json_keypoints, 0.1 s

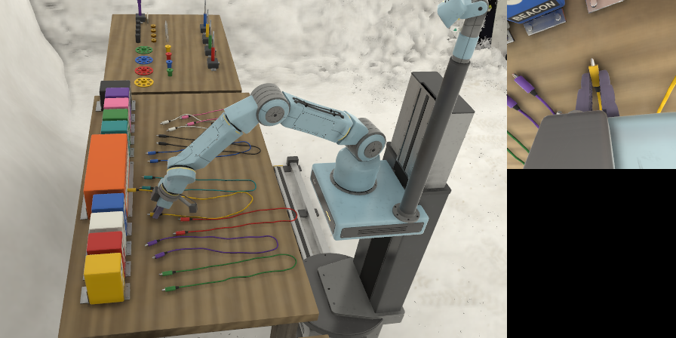R 749 95 21, 42 -2 -91, -6 -100 0, 11. Base. Camera 719 1279 1138, -18 -77 -62, -98 17 7
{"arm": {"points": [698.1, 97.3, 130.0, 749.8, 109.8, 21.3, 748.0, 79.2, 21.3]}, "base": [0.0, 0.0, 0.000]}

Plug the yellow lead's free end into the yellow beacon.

{"arm": {"points": [697.8, 96.6, 158.1, 749.3, 103.9, 49.5, 748.1, 84.0, 49.4]}}
